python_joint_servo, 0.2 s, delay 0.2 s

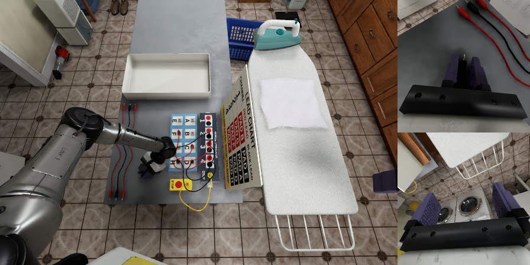R joints -13 116 11 131 108 -71 43, 355 -375 477, 0 0 -100, 0 -100 0, 94. L joints 53 31 -119 80 89 -91 27, 254 290 22, -71 44 -54, 53 85 0, 21. Torso joints 626. Head 17 69. Camera 213 17 849, 34 11 -93, 30 -96 0
right.servo_j([-0.223, 2.029, 0.194, 2.281, 1.888, -1.247, 0.753])
right.gripper.move(0.094)
left.servo_j([0.922, 0.540, -2.081, 1.397, 1.546, -1.586, 0.471])
left.gripper.move(0.021)
torso.move(0.626)
head.move(0.301, 1.201)

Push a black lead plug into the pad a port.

right.servo_j([-0.222, 2.029, 0.194, 2.281, 1.889, -1.248, 0.753])
left.servo_j([0.921, 0.540, -2.081, 1.394, 1.545, -1.585, 0.470])
left.gripper.move(0.000)
head.move(0.303, 1.201)
